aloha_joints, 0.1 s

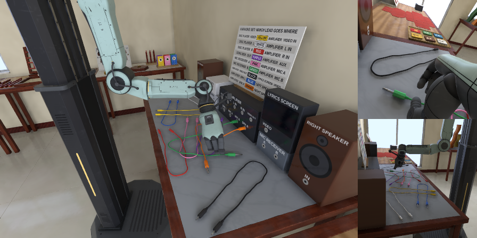R joints 0 -3 89 -40 -79 109, 501 -132 835, 29 -4 -96, -14 -99 0, 11, tips 22 35 129, 23 78 131, 7 53 90, -14 48 80. Torso joints 803. Base. Camera 366 -714 1310, -5 87 -49, 100 3 -6
[-0.004, -0.053, 1.559, -0.695, -1.377, 1.907, 0.10, 0.022, 0.035, 0.129, 0.023, 0.078, 0.131, 0.007, 0.053, 0.090, -0.014, 0.048, 0.080, 0.803, 0.000, 0.000, 0.000]

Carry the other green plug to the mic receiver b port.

[-0.002, -0.025, 1.518, -0.696, -1.366, 1.914, 0.10, 0.022, 0.035, 0.129, 0.023, 0.078, 0.131, 0.007, 0.053, 0.090, -0.014, 0.048, 0.080, 0.803, 0.000, 0.000, 0.001]
